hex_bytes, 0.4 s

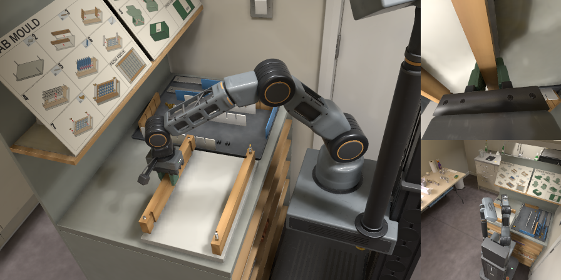R -218 885 826, 0 100 0, -94 0 33, 24. Base. Camera 968, -7 67 74, 99 10 0

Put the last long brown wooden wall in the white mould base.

8007FA923800800800FF0800800800
